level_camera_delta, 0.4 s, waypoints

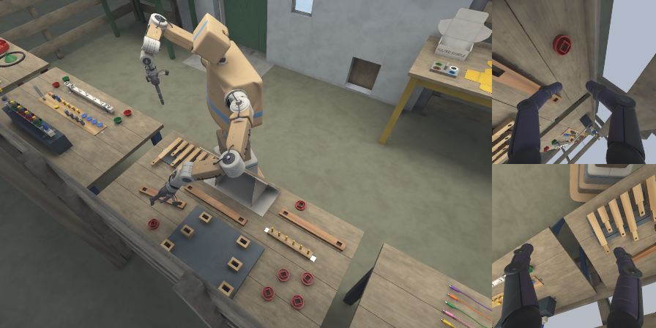R -540 1009 1313, 0 100 0, 38 0 -93, 126, tips 0 -74 146, 0 74 147. L -486 1189 699, -66 75 -10, -59 -59 -56, 37, tips 0 27 146, 0 -26 147. Base. Camera 2200, -3 79 61, 100 4 0

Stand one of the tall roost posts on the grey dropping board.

R500500501500500500500 L515521599506544479501t500500500i500500500 B500500500
